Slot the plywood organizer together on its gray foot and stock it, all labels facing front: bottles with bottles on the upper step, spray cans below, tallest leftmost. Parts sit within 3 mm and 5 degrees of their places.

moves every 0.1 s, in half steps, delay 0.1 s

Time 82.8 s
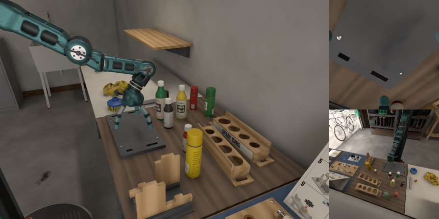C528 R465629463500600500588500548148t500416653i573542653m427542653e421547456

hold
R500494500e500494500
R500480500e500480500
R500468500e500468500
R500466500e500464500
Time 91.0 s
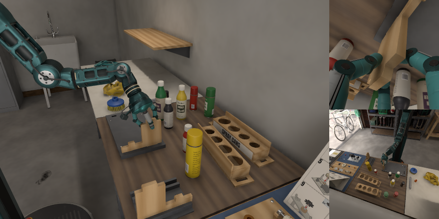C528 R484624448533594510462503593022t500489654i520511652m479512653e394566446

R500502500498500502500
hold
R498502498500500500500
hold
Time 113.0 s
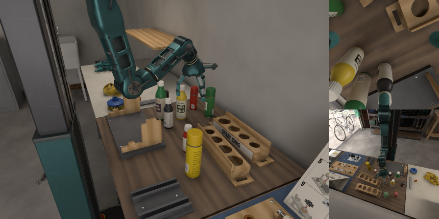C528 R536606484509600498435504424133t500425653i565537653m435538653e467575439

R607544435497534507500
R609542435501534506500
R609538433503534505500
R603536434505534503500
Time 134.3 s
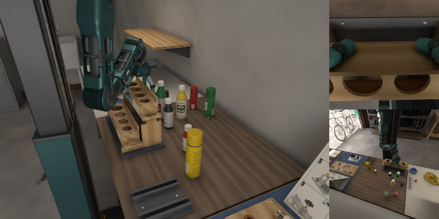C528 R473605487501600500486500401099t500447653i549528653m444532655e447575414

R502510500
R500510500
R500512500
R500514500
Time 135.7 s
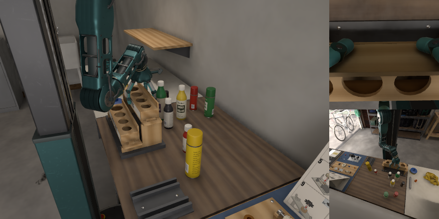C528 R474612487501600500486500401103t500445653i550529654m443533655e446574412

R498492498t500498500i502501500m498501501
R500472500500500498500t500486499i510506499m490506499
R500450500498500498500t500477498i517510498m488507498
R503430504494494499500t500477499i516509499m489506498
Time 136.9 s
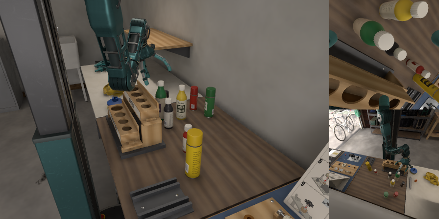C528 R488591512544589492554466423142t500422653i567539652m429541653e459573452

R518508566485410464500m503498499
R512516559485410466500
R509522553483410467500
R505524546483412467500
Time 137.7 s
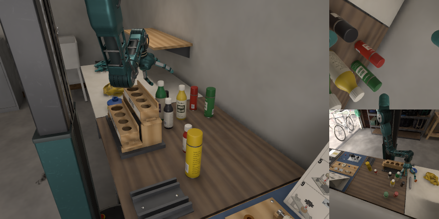C528 R493597538557565550557424532138t500422653i567539652m433539652e459572455

R508508531474420473500
R511508524470422473500
R512510520468424474500
R511512512465424477500
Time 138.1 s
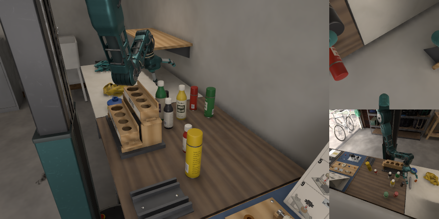C528 R495599545535566566509427568138t500422653i567539652m433539652e461571459

R512514508461424477500
R510518500455422479500
R509522494451422479500
R508524488449422482500
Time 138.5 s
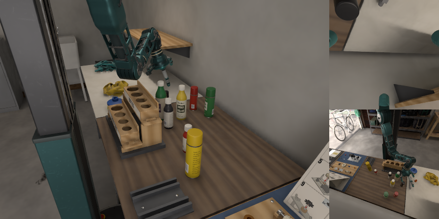C528 R497603547510581558455452575138t500422653i567539652m433539652e465567467

R507526482445422483500
R510526478446426485500
R512528477448432486500
R510532480459448490500
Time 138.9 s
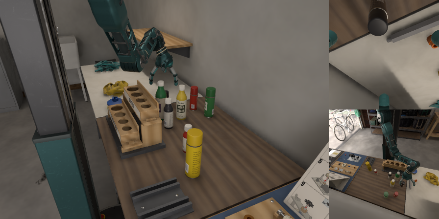C528 R498609542498597523413487548138t500422653i567539652m433539652e467562475

R507534484472468493500
R503522493487484497500
R500506498
hold
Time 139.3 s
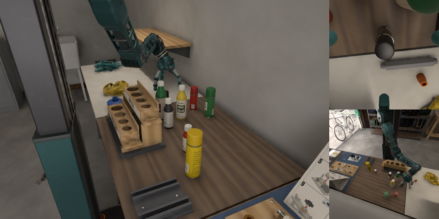C528 R500615539499600500403500523138t500422653i567539652m433539652e467560479

hold
hold
hold
R500518500t500504499i495497500m506497500
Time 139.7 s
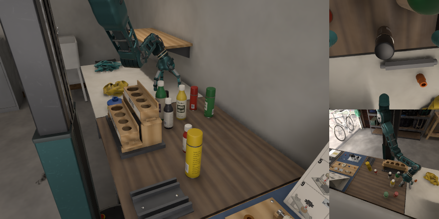C528 R500615538500600500403500523138t500422653i567539652m433539652e466560479

R500534500t500510499i490494500m511494500
R500546500t500511500i490494500m511494500
R500548500t500509500i490494500m511494500
R500544498t500506500i489494500m511493500
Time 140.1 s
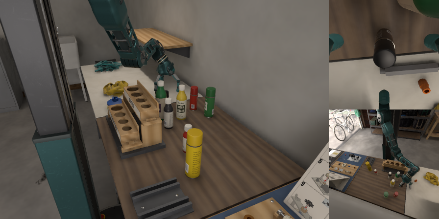C528 R500623538500600500403500523117t500433652i558533652m443533652e467560479

R500532500t500505500i489494500m511493500
R500518500t500505500i489494500m511494500
R500506500500500498500t500507500i489494500m511494500
Rt500509500i490494500m511494500
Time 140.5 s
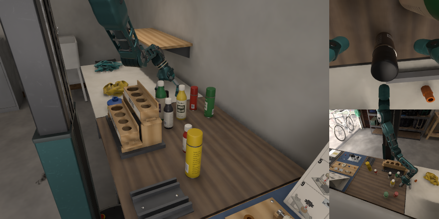C528 R500629538500600500403500523092t500439652i545526652m456525652e467559480

R500498500t500509500i490494500m510494500
Rt500509500i496498500m504498500
Rt500511500i496498500m504498500
Rt500512500i496498500
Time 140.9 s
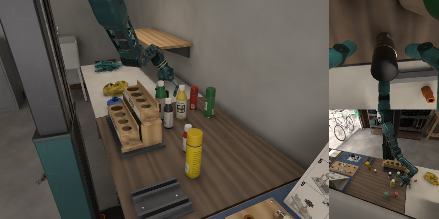C528 R500629538500600500403500523071t500451652i536521652m466520652e467559480

Rt500501500i497498500
Rt500507499i487492497m512493497
Rt500503500i499499500m501500500
Rt500507499i494497499m505497499
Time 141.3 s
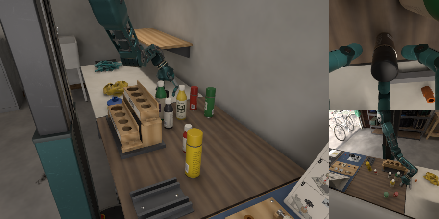C528 R500629538500600500403500523054t500459652i528516651m472516651e467559480

Rt500501500i500500501m499500501
Rt500505501i494496501m506497501
Rt500510501i491495501m508495501
Rt500511500i491495500m509495500
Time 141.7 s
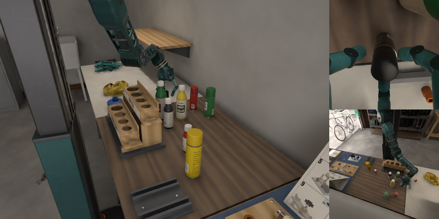C528 R500629538500600500403500523047t500464652i526515652m474515652e467559480

Rt500513500i495497500m504498500
Rt500503498i494496497m506497497
Rt500509495i483490491m516491491
Rt500516491i473485483m527485484
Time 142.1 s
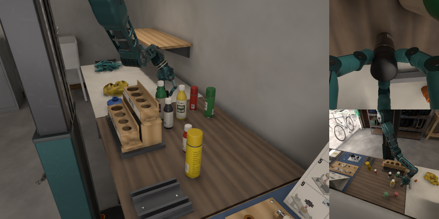C528 R500629538500600500403500523033t500474652i521512653m478512652e467559480

R500492500t500519491i472484482m528484483
R500470500
R506450501504508501500
R525438503517532505500
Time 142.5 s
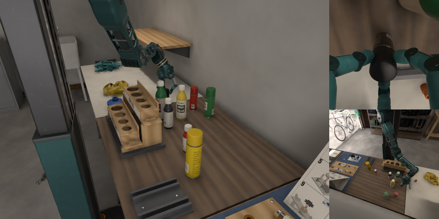C528 R500625539500600500403500524031t500475651i520511652m479512652e466560479

R542438504528554509500
R554448505535564509500
R558458506537568511500
R560464506537572511500
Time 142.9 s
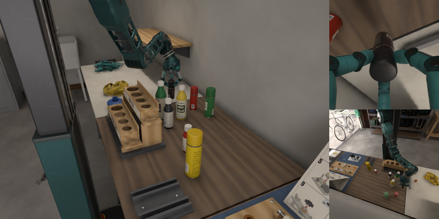C528 R510613540499597523421486559031t500475651i520511652m479512652e471560477

R558466506535572509500
R556470505535570509500
R556472503535572511500
R555474499533572512500
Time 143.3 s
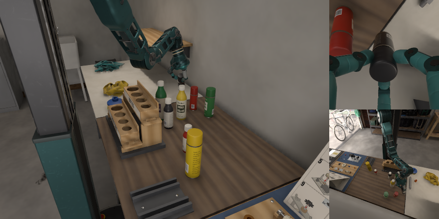C528 R523605542511588546463460584031t500475651i520511652m479512652e478560474

R553474499531572512500
R550474496531574512500
R549476492529576512500
R548478484527576511500
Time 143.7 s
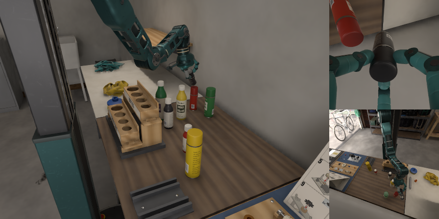C528 R535600542532578554515439578031t500475651i520511652m479512652e482560472

R547476478524576509500
R545476470522576510500
R542476465522576510500
R539476459520578510500
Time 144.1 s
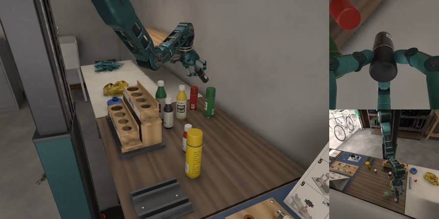C528 R546594537555572542557431545031t500475651i520511652m479512652e485559471

R534478454518578511500
R528476449516578509500
R522476447516578509500
R514478448516574509500
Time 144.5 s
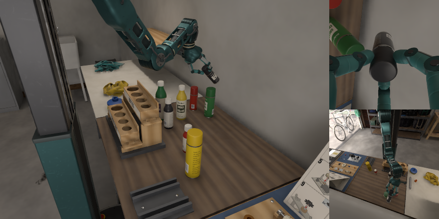C528 R553589524567573511574434488031t500475651i520511652m479512652e488559469

R510482451514566509500
R505486462512552508500
R501490475507536505500
R500496488502518502500
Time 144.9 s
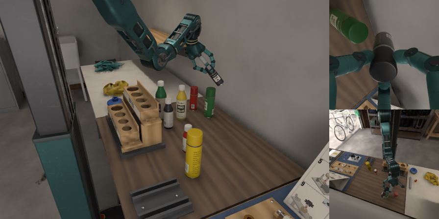C528 R555586516563577492567440456031t500475651i520511652m479512652e489559468

hold
hold
hold
B498500500
B490500500
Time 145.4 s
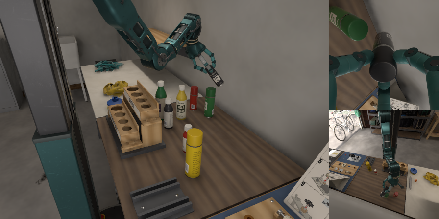C528 R555586515563577490565441453031t500475651i520511652m479512652e489559468

B477500500
B463500499
B452500499
B444500499
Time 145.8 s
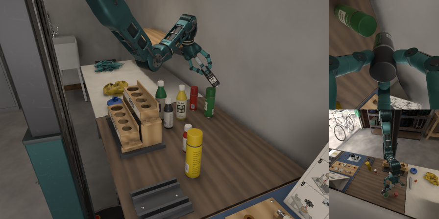C528 R547587513562578490566441453031t500475651i520511652m479512652e480559466

B441500499
B441500499
B445500499
B453500499
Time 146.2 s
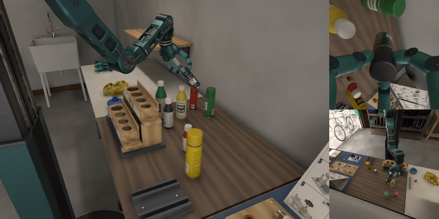C528 R521585505563577490565441453031t500475651i520511652m479512652e456559459

B464500499
B477500500
hold
hold
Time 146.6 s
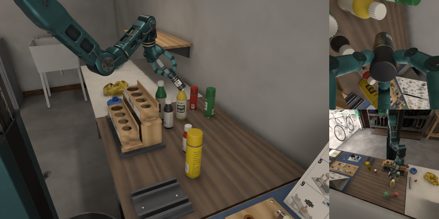C528 R505585500563577490565440453031t500475651i520511652m479512652e440559454

hold
hold
hold
Rm527483483
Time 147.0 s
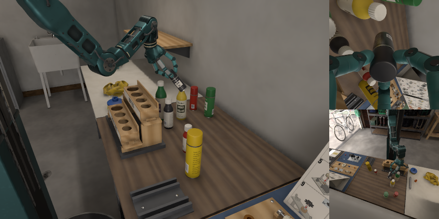C528 R507586501562577490565441453031t500475651i520511652m479512652e440559454

hold
hold
hold
R495498497507510507500
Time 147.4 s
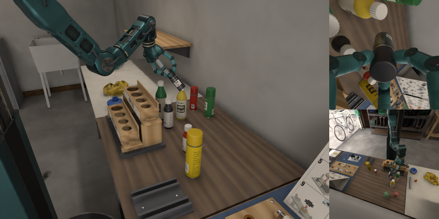C528 R505586501563577490565441453031t500475651i520511652m479512651e440559454

R482492489518522511500m527483483
R465482481530532516500m527483483
R456472472539540523500m527483483
R445460462546546525500m527483483
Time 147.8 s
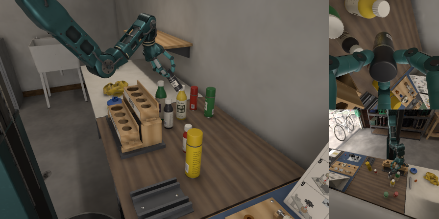C528 R502584499555583492561453436031t500475651i520511652m479512651e440560451

R433452452548546527500m527483483
R423452442547544529500m527483483
R415462436543540530500m527483483
R408480431533536534500m527483483
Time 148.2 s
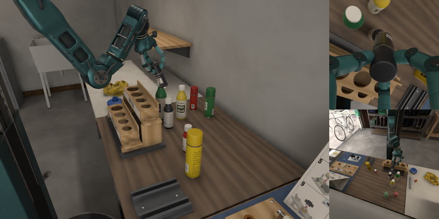C528 R487575489536593508540492409031t500475651i520511652m479512651e436567440

R406498429524534540500m527483483
R410518431515534544500m527483483
R419534431507534544500m527483483
R437552429495530538500m527483483
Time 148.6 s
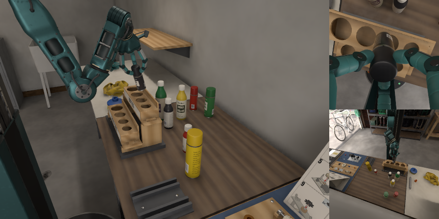C528 R464575472510597521509520402031t500475651i520511652m479512651e422574424

R457568427483526528500m527483483
R480576431474518513500m527483483
R498576439472508502500m527483483
R504564458479500498500m527483483
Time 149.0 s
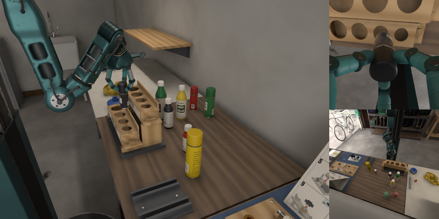C528 R456588458497599510490510401031t500475651i520511652m479512652e411576418

R501548477485498499500m527483483
R500526490m527483483
Rm527483483
Rm527483483
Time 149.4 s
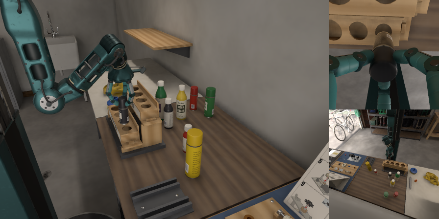C528 R457599452497600499491498400031t500475651i520511652m479512652e405576416

Rm527483483
Rm527483483
Rm527483483
R502508502m527482483
R506520501m527482483
R506528501502502500500m527482483
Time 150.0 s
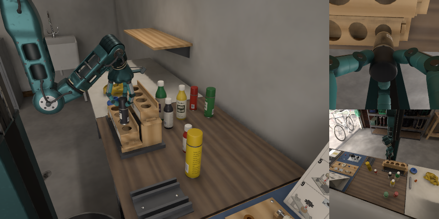C528 R457599452498600499491499400031t500475651i520511652m479512652e404576416

R504524501m526482483
R502520502m526482483
R500516500m526482483
R500514500m526482483
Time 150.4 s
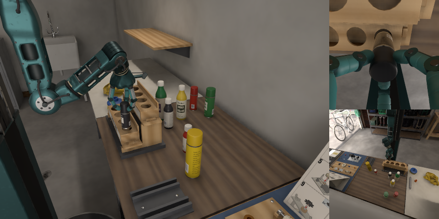C528 R458604452498600500490499401031t500475651i520511652m479512651e402576415

R500512500m526482483
R500514500m526482483
R500518500m526482483
R500526500m526482483
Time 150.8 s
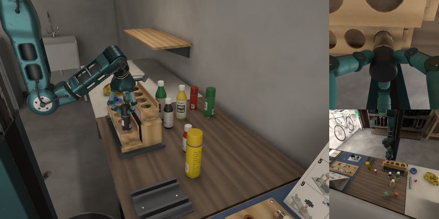C528 R458608452498600500490499401031t500475651i520511652m479512651e400576414

R500534500m526482483
R500534500m526482483
R500528500m526482483
R500518500m526482483
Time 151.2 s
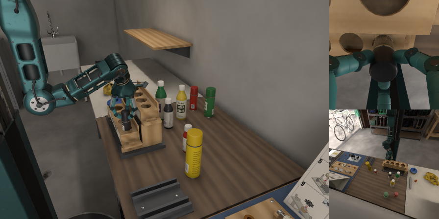C528 R458614452498600500490499401031t500475651i520511652m479512651e398576414

Rm526482483
Rm526482483
Rm526482483
Ri474484484m526482483
R500502500t500509496i486492493m514490493
R500504500t500499500i499500500m501500500
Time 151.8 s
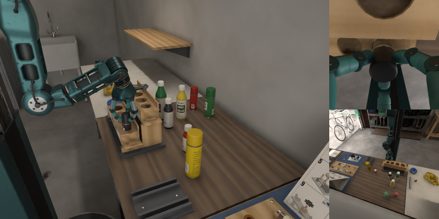C528 R458617452498600500490499401031t500475651i520511652m479512651e398576413

Ri501500500m499500500
R500502500t500499500i501501500m499501500
R500488500t500498500i502501500m499501500
R500462500t500497500i502501500m499501500
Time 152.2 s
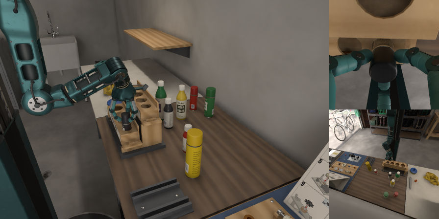C528 R458617452498600500490499401036t500473651i522513652m477513652e398576413

R506436507499490494500t500491501i509505500m493504500
R514420520496472482500m493504500
R528424535496450468500t500495501
R539444553495432456500m497502500
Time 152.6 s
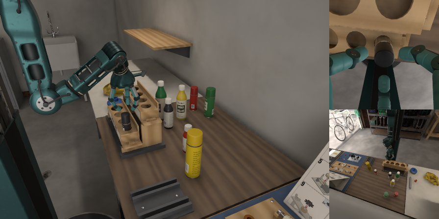C528 R460602455508600499504498400051t500465652i529517652m471517652e403576415

R547462568494422448500
R549468578493420444500
R547470582490420443500
R550470584490420441500t500499500
